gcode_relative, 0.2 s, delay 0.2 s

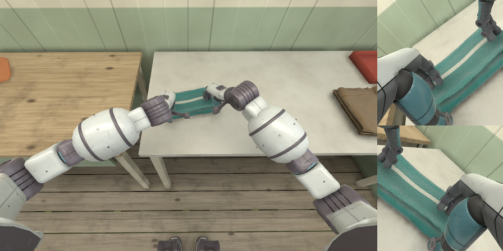R 664 -110 45, 13 5 -99, 91 40 14, 61, tips 21 17 153, 30 99 155, 6 99 154. L 621 84 44, 14 0 -99, -99 0 -14, 63, tips 21 -17 154, 30 -100 155, 6 -99 155. Base. Head 0 58. Camera 133 0 705, 53 0 -85, 0 -100 0

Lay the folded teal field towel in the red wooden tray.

T1 G91 G1 X0.1 Y-0.1 Z-1.5 A0.0 B0.0 C0.0 S63.3
T1 M100 (thumb) 0.0 -2.3 0.0
T1 M100 (index) 0.0 1.5 0.0
T1 M100 (middle) 0.0 1.5 0.0
T2 G91 G1 X0.0 Y-0.3 Z-2.0 A0.0 B0.0 C0.0 S64.3
T2 M100 (thumb) -0.1 1.0 0.0
T2 M100 (index) 0.0 -1.1 0.0
